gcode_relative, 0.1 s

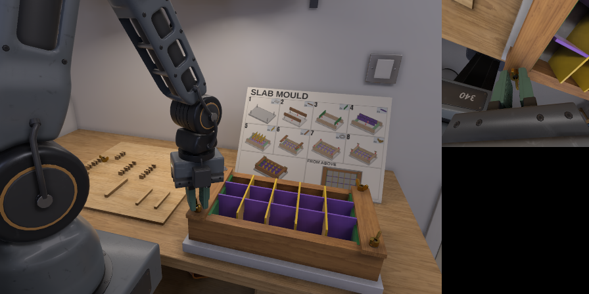R 312 -122 122, 0 1 -100, 56 -83 0, 14. Base. Camera -173 -314 463, 88 26 -39, 29 -96 1

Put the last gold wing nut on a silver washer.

G91 G1 X0.5 Y-0.2 Z6.5
